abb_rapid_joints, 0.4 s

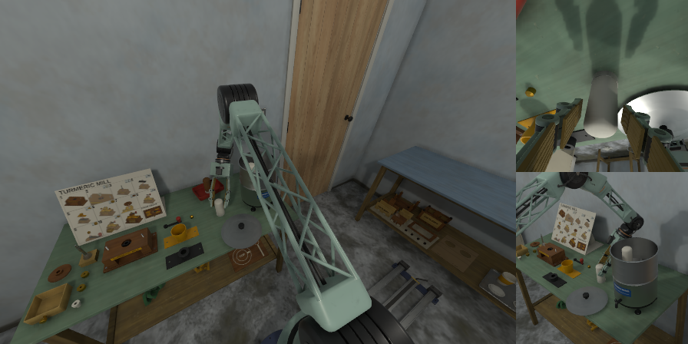R joints 5 62 77 19 74 -159, 802 36 835, -48 35 -80, -59 -81 0, 68. Torso joints 143. Camera 57 169 1588, 71 -38 -59, -47 -88 0
MoveAbsJ [5.1,62.4,76.7,18.8,74.3,-159.4], vmax, fine, tool0;
g_MoveTo 67.7;
Set_torso [143.1];

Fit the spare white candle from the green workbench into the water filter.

MoveAbsJ [1.5,53.1,92.1,12.6,50.0,-155.0], vmax, fine, tool0;
